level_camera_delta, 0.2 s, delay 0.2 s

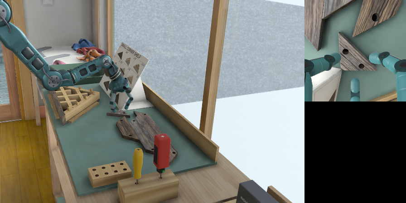R -140 667 1484, -1 100 0, -99 -1 -13, 59, tips 0 -38 152, 33 19 152, -32 19 153. Base. Camera 725, 2 39 92, 100 -4 0

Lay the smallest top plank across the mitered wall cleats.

R506500506500472499501t500500500i500501500m499500500 B500500500
